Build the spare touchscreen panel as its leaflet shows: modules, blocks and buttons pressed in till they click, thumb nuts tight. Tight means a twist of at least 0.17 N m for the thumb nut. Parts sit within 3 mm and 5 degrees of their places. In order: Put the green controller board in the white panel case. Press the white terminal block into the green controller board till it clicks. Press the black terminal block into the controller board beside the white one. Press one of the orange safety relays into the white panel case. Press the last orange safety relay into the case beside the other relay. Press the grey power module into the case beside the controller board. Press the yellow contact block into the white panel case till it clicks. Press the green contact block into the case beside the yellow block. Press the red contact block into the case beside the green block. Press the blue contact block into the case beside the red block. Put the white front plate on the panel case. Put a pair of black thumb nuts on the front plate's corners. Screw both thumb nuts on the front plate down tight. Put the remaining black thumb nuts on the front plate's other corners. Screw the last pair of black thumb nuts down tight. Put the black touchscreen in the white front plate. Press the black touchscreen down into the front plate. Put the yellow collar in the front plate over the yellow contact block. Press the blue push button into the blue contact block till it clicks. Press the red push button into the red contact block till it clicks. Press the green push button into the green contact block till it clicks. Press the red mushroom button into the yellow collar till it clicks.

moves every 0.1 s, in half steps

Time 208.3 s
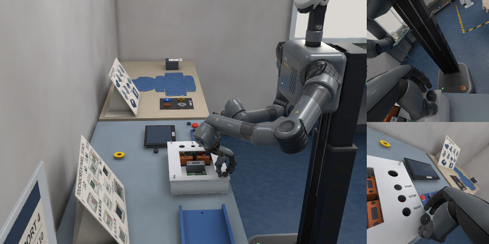C524 R540709668500600500430500571036t517520623i526573624m506573624r487540566e628678703 L544708591500600500428500431037t517480623i526427625m506427624r487460566e590636525

R503496500500384500500t500502500i500499500m500499500e519454641 L502496499500384500500t500499500i500501500m500501500r500500501
R503500500500386500500t500507500i499494500m500493500 L500500500500386500500t500493500i499507500m500507500
R502500499498392501500t500508500i499492500m500492500 L499502498498392501500t500492500i499508500m500508500
R499500498497396500500t500504500i500499500m500499500e468420618 L499502498498398501500t500496500i500501500m500501500e583498472
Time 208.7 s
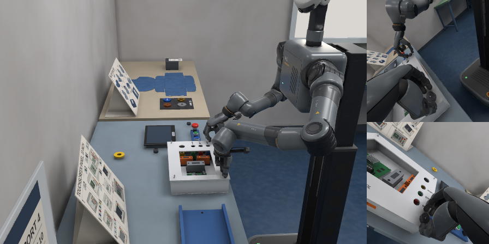C524 R540709668500600501400500494025t517526623i525568625m506567624r487540566e630666731 L544708590501600499505498400026t517475623i525432625m506432624r487460567e607632515

R499500498499402498500t500500501i500499500m500499500 L501500502501402502500t500501500i500501500m500501500e589526488
R500500500497406500500t500498500i500496500m500495500 L501500502503404503500t500498500i500505500m500504500
R500500500497406500500i500496500m500495500 L501502502500406503500i500505500m500505500e593576527
R498500501499408498500i500495500m500496500 L503502503500408503500t500496500i500504500m500504500
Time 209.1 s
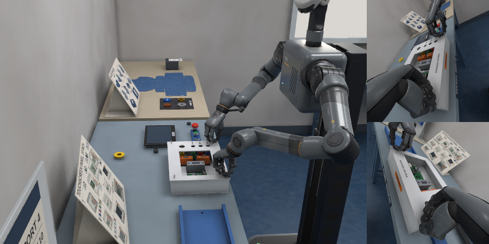C524 R541710667500600501430501428022t517525624i525565625m506563625r487540566e615646751 L544708591501600500570499429021t517473623i525436625m506436624r487460567e626642516

R497500503499462498500t500506499i500500499m500500499 L500502500500458503500t500499500i500501500m500500499
R497500503497538500500t501511498i500498499m500498499r500500498 L498502501500536503500t500495499i500503499m500502499r500500499
R502502499497580500500t501514497i500496498m500497498r500500497 L500502500498582501500t500490497i500505498m500504498r500500497
R502500499498592501500i500495499 L497498497500592500500t501488497m500505499
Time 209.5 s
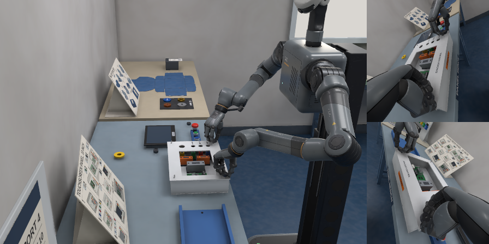C524 R540710668501600500423500436017t516530623i525564624m506562623r487540565e617648750 L545708591500600499562499422018t518472623i525438624m506437624r487460565e623639515

R499498498501594502500i500494499m500497499r500500497 L495498497502594499500t500488497i500505499m500505499r500500497e413446492
R497500500501598502500t503509498r500500497 L494498500503598500500t498489497r500500497
R499500498501602502500t504510498i499493499m500496499 L497498503504604499500i499507498r500500497
R500498497500608500500t504511497r500500497e517572374 L498498504503608497500r500500497
